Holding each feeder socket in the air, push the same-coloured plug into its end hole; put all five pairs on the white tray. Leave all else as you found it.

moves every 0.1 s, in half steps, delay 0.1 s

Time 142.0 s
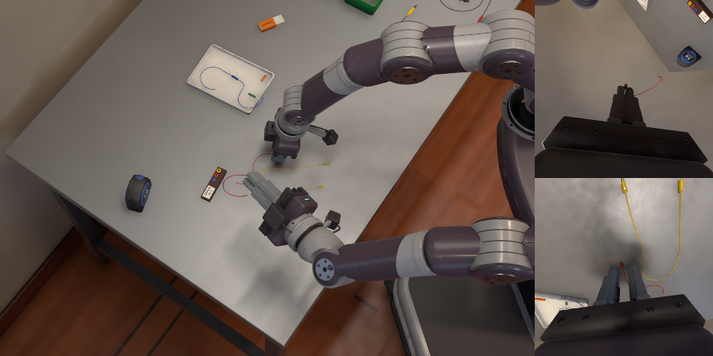C567 R503896432483599501496500400020e558784429 L490822389438516577449566445004e584776338

R504502499
hold
hold
hold
hold
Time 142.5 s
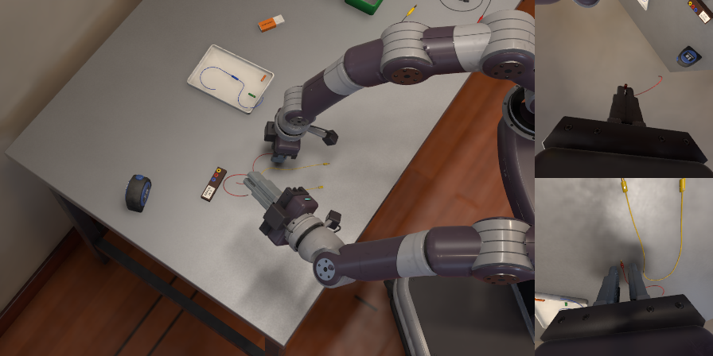C567 R503896432483598501496500400020e558785429 L490822389438516577449566445004e584776338

R504500499
R504498499
hold
R504498499500500500480
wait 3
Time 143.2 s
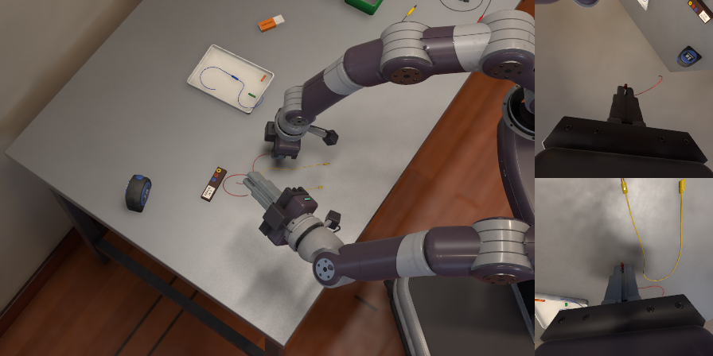C567 R504896432483599501496500400004e558785429 L490822389438516577449566445004e584776338

R499494498 L504500499
R501478498498504501500e508492500 L512512499501500498500e498502501
R501458498496512499500 L520528498502500493500
R505442496489536497500 L530548498504500486500
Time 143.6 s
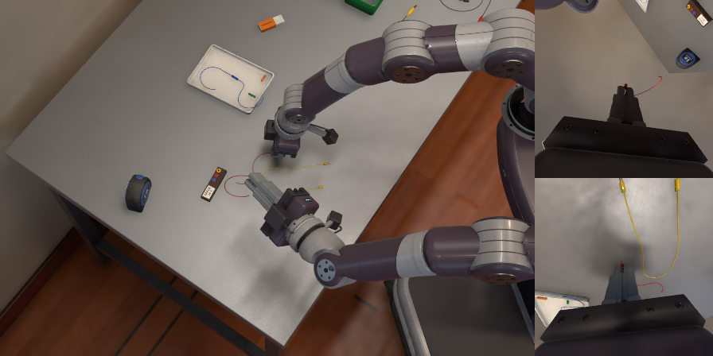C567 R503893432483598500493499400004e559784429 L491824389438516577450567445004e584776338

R507434494482560495500 L539564497507500479500
R509436487477572492500 L541568499509500479500
R511440480474576491500 L540568501509498479500
R512448476472576489500 L534562509505498482500
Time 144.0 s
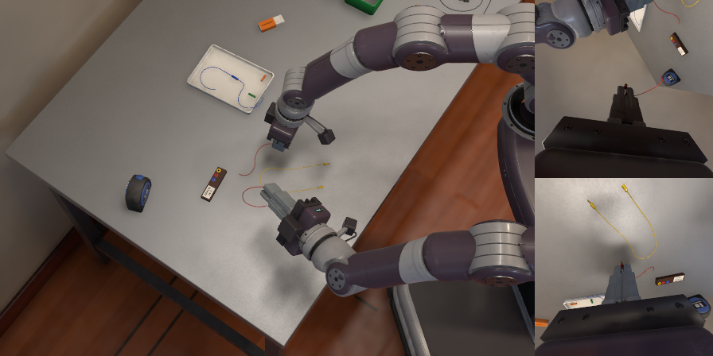C567 R504880430485599494452488413004e562775429 L498837389440521578460576449004e585779338

R515454473471576485500 L528554517504498484500
R516460470470576484500 L520538519502498491500
R518464468472576483500 L511522518
R519470465472574481500 L507508510
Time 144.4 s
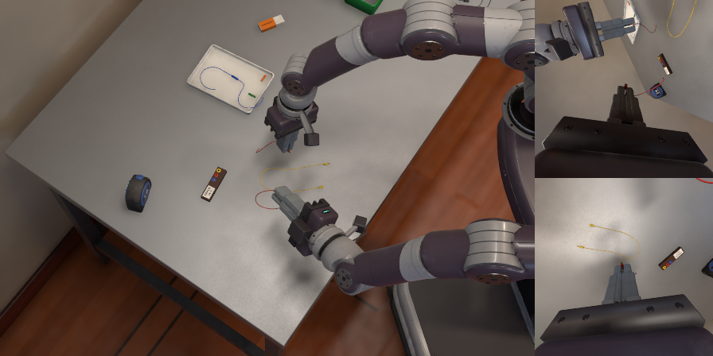C567 R507871424489598481412481456004e564768430 L503848392441524577468580450004e584783340

R519472463471572477500
R520472461472572475500
R520474461471572473500
R520474461471572473500
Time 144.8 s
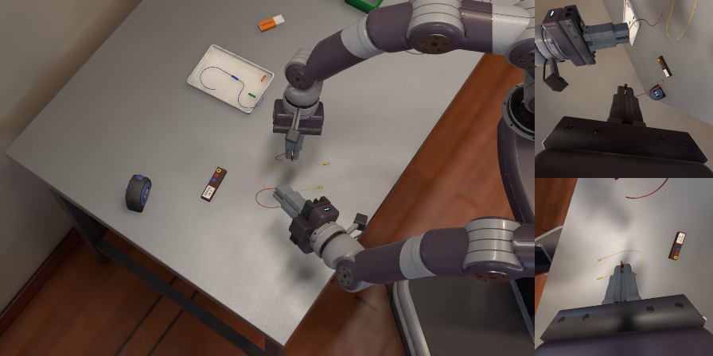C567 R511865416492594466401497516004e566763431 L503849393441525577468580450004e585784341

R520472461470572469500
R521470459472570466500
R523470456471568465500
R520470453471564465500
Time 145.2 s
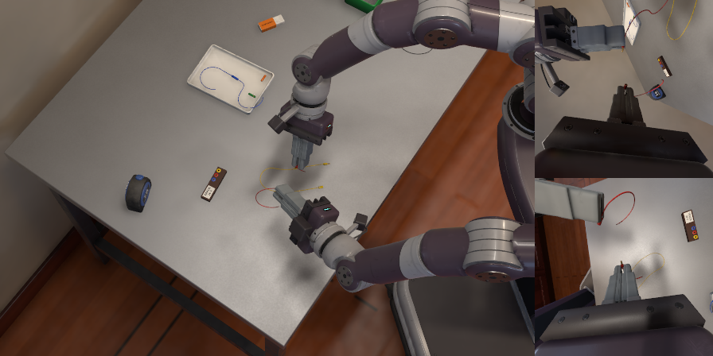C567 R515859407492587451425527561004e568759431 L503849393441525577468580450004e585784341

R519472449471558465500
R509476445474552468500
R502482448478542475500
R492494459488524487500
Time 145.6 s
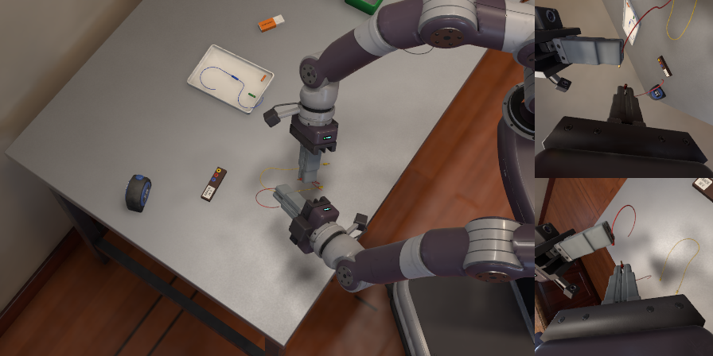C567 R517855398491580441458551575004e569757429 L503849393441525577468580450004e585784341

R486502473495510495500
R490504486
hold
R502498499
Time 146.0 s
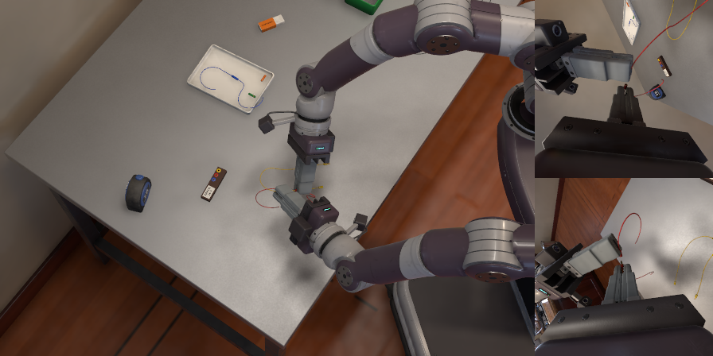C567 R515855393490578438466556576004e567759427 L503849393441525577468580450004e585784341

hold
hold
hold
hold
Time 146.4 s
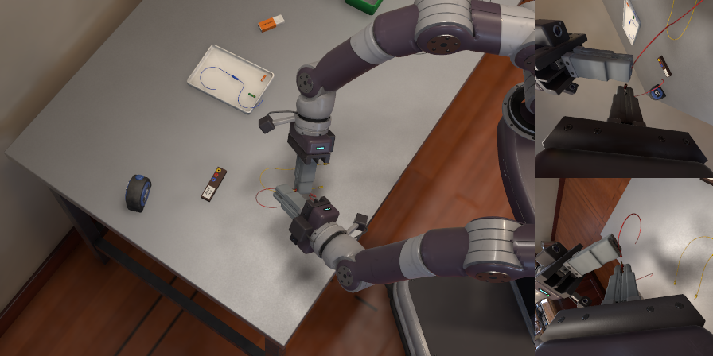C567 R515855393490578438466556576004e568759427 L503849393441525577468580450004e585784341

L502498499
hold
L501498498
hold
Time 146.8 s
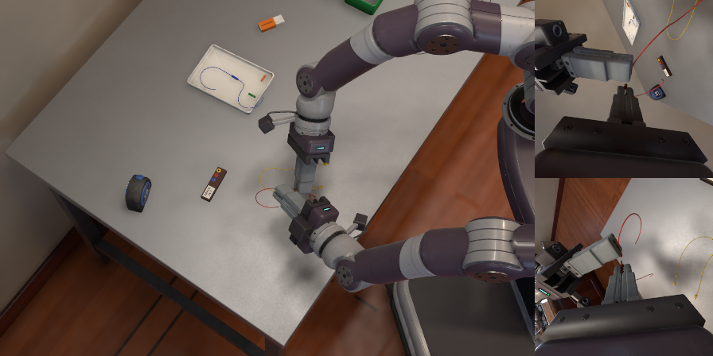C567 R515855393490578438466556576004e568759427 L503849393441525577468580450004e584784341

hold
L502496499
R502498499
R498496501
R494496502501500498500
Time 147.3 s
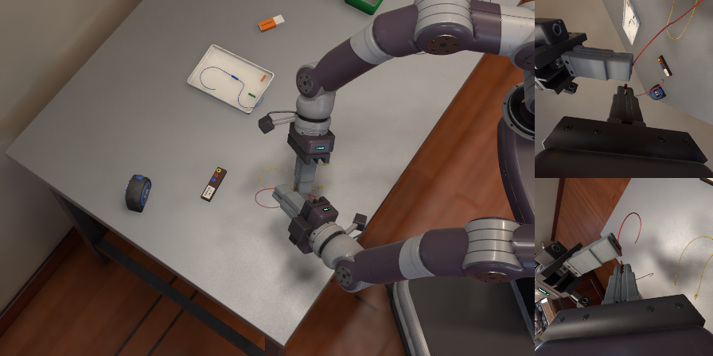C567 R515855393490578438466556576004e567759427 L503848393441525577468580450004e584784341

hold
hold
R503496497
hold
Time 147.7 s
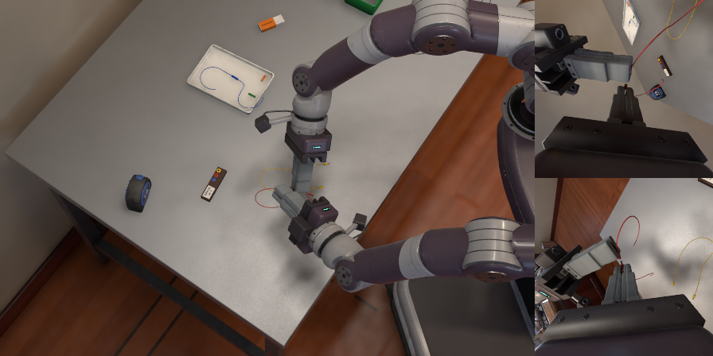C567 R513855393491578438467556576004e567759427 L503849393441525577468580450004e584784341

hold
hold
hold
R499496498
R497494497
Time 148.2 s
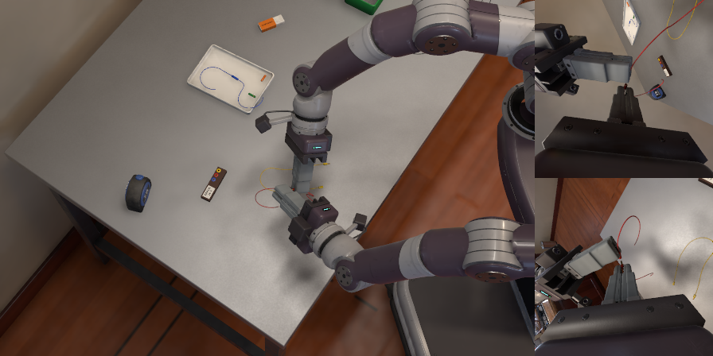C567 R513855393491578438467556576004e567759427 L503849393441525577468580450004e584784341

R493492498
R493492498
R491492498501500502500
R491492498
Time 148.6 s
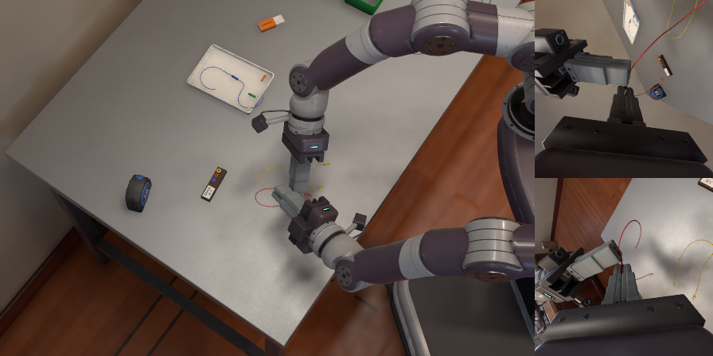C567 R512854393491578439467556576004e566759427 L502848393441524577468580450004e584784341

R489490499499500504500
R487490498 L508502500499502498500
R487488498
R487486499501502504500
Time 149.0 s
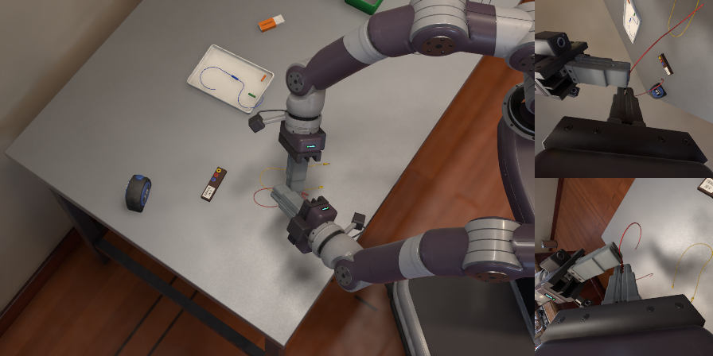C567 R510853393491578438465556576004e566759427 L502848393441524577468580450004e584784341

R489488499
R489490499500500506500
R494492500499502504500
R498494499
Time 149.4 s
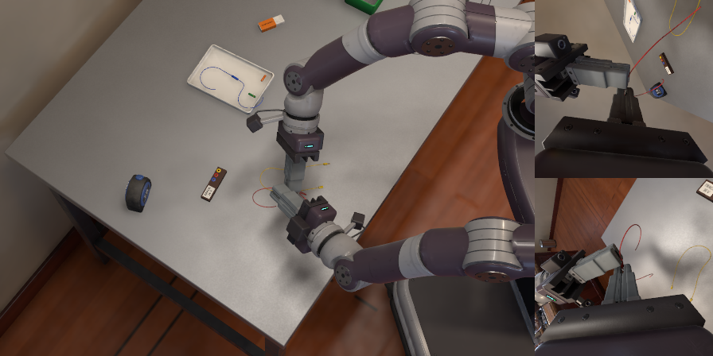C567 R510853393491578439465555576004e566759427 L502848393440524576468580450004e584784341

R502498499499502502500
R504500499498502501500
R506500498499502498500
R508502498
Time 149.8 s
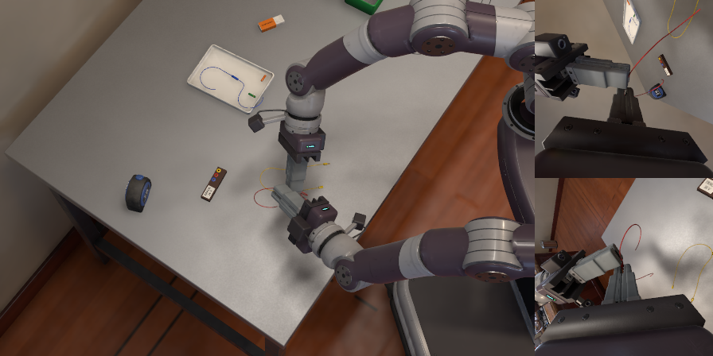C567 R510853393491578438466556576004e566759427 L502848393441524577468580450004e584784341

R508502498
hold
hold
R504498499499500498500
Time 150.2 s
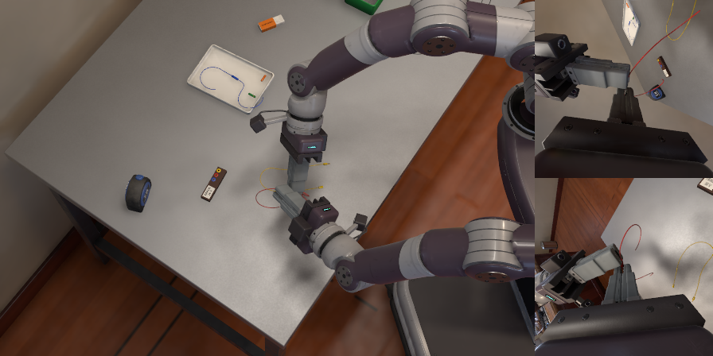C567 R511854393491578438466556576004e566759427 L503849393442525577468580450004e584784341

hold
hold
L501496498500500500510
hold
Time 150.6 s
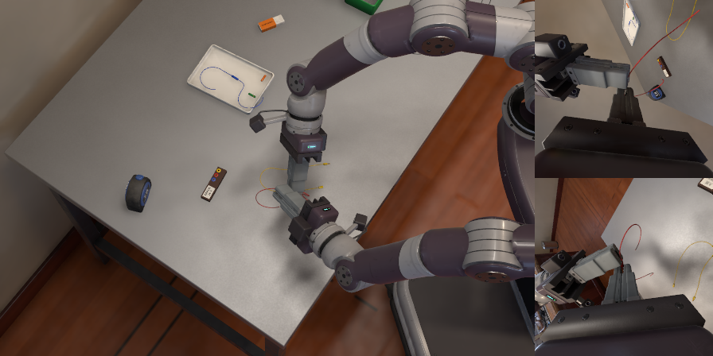C567 R511854393491578438467556576004e566759427 L503849393442525577468580450006e584784341

hold
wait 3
L504494493
L507488479498498499500
R513498502501498502500 L515488471493504490503
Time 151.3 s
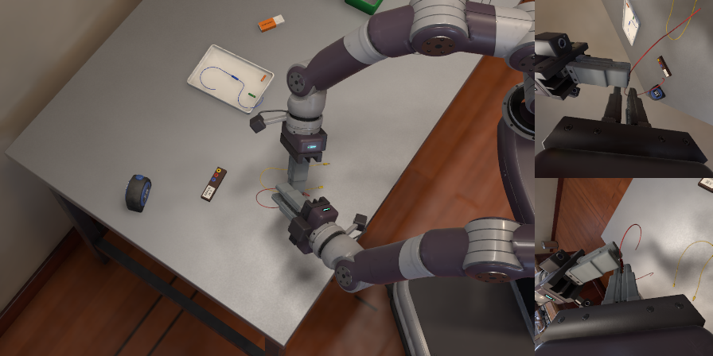C567 R511854393492578438467556576004e566759427 L503848393442525577468580450014e584784341

R533496513503496503500 L525496472489514476500
R528498540509486508500 L532516489488520464500
R500504573515472516500 L534538515487524456500
R468512599522460527500 L531550535482524451504
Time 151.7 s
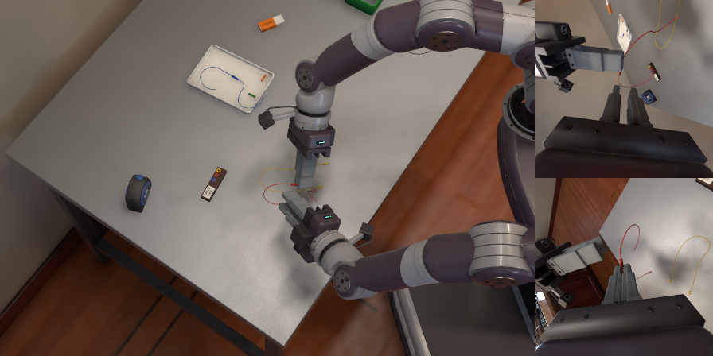C567 R515854397491579440462553576004e568757429 L507849388453539579477581447017e584778337

R447518607527450536500 L528550540475522455500
R442518604531440543500 L529546535464516462500
R445516599534436545500 L528542532458510468500
R448514594535434544500 L530540531453506474503
